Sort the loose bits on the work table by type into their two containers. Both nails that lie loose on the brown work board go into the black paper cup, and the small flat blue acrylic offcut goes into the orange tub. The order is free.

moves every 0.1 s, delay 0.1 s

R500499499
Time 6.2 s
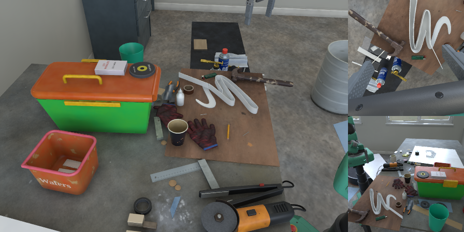C542 R578612512500600499421500439110e608530461

R500500497501498501500
R500503493502496501500
R500508486503492502500
R499515479504488504500
R498518475505485506500
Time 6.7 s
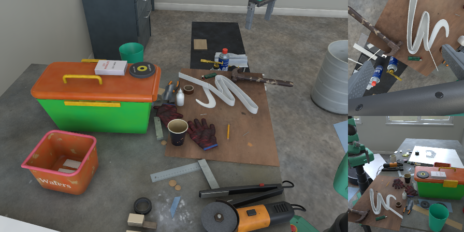C542 R578616508498600503427500432110e609529458

R498520473505483506460
R499523473505483506460
R499523474504483507460
R499524474504483507460
R498524475503483507480
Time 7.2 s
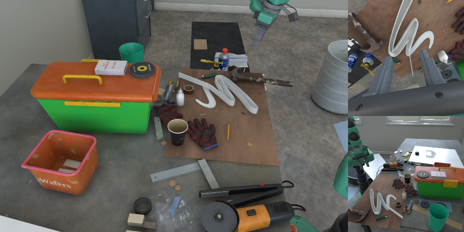C542 R577628494484598509452500412031e615527448

R498524475503483508500
R498526475502483508500
R498527474501483507500
R499526475501483507500
R499528474501482506500
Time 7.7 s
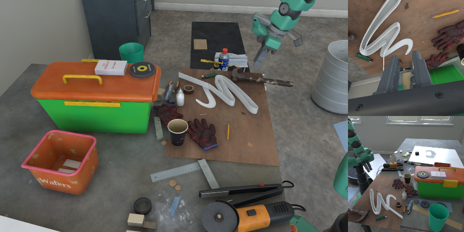C542 R575643480468595506482500402022e626533449

R499528474500482504500
R500531473499481502500
R501531474500481500500
R500531475500482500500
R499531475500482500500
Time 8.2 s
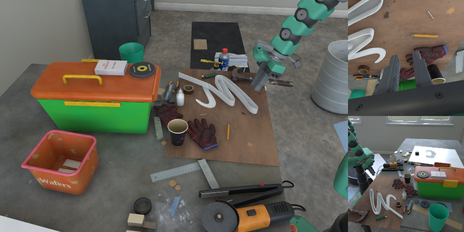C542 R574660466464593494517500401022e631546456

R500532476500481500500
R500533475500481500500
R499532477500482500500
R498531480500483500500
R498526485500486500500
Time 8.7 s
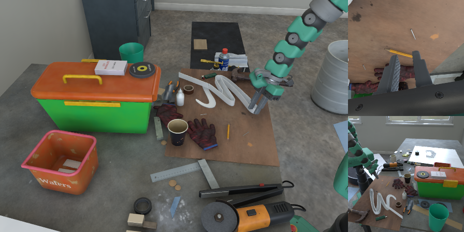C542 R574678453468593482549500413022e626562462

R498517490500490500500
R499509495500494500500
R500503498
hold
hold
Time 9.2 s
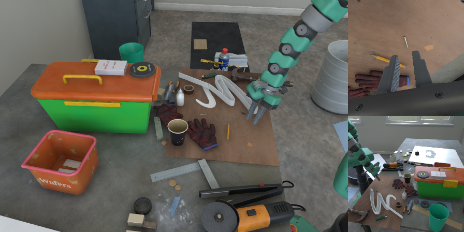C542 R573685449471593478561500421022e621570465

hold
hold
hold
R500497500
hold
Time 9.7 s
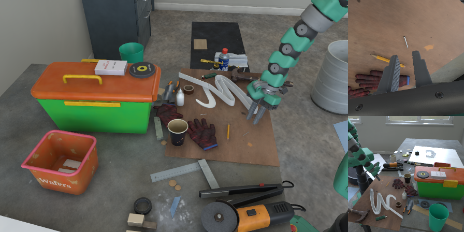C542 R573685449471593478560500420022e621570465

hold
hold
R499504497
R496511495
R493519494
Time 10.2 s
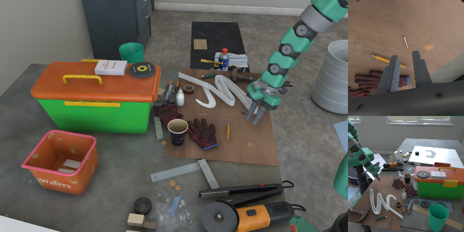C542 R572686449471593478560500420022e621570465

R491524492
R491523492
R494519494
R496511497
R497504499
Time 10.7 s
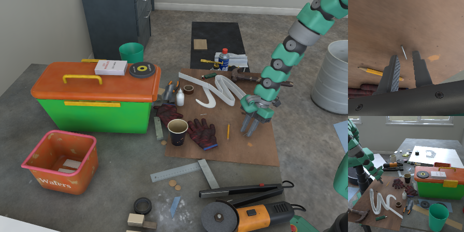C542 R568698445471593477561499420022e613581466

hold
hold
R500500500500499500478
hold
hold
